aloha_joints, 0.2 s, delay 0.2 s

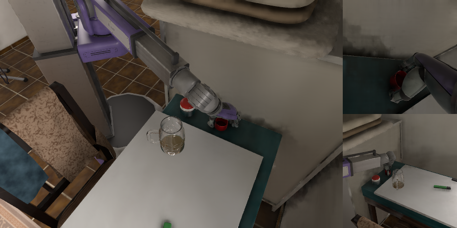R joints 66 83 181 37 -73 -79, 424 -576 16, 0 0 -100, 100 9 0, 63, tips 15 8 122, 21 85 123, 4 86 123, -13 85 119, -28 86 105. Torso joints 559. Camera 125 -1037 704, 14 62 -77, 97 -25 -3
[1.155, 1.448, 0.181, 0.638, -1.275, -1.378, 0.67, 0.015, 0.008, 0.122, 0.021, 0.085, 0.123, 0.004, 0.086, 0.123, -0.013, 0.085, 0.119, -0.028, 0.086, 0.105, 0.559]

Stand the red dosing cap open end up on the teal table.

[1.154, 1.471, 0.179, 0.634, -1.293, -1.363, 0.66, 0.015, 0.010, 0.122, 0.021, 0.085, 0.123, 0.004, 0.086, 0.123, -0.013, 0.086, 0.119, -0.028, 0.087, 0.105, 0.559]
